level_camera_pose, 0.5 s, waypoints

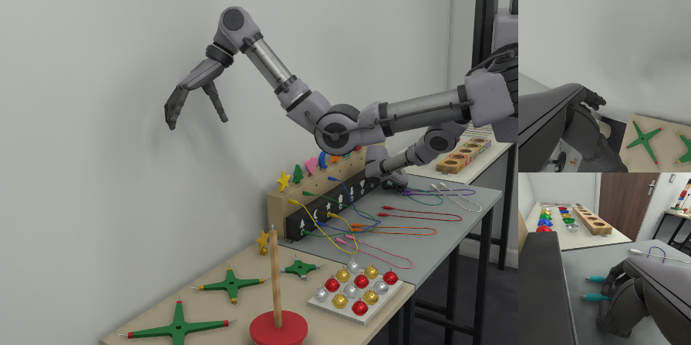R 453 809 1989, -9 89 44, 99 2 16, 0, tips 16 34 107, 22 54 109, 5 43 70, -11 40 62, -27 38 56. L -157 308 1235, 2 99 -10, 98 0 19, 96, tips 15 12 123, 26 -105 124, 5 -106 125, -16 -106 122, -40 -102 103. Base. Camera 806, -2 34 94, 100 6 0
R613702747491589544599502516000t500500500i500500500m500500500r500500500l500500500 L461577559502599490598500519096t500500500i500500500m500500500r500500500l500500500 B500500500

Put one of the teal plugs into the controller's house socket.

R614698746492589544599502515000t501512496i499489494m500500494r500501496l500501497
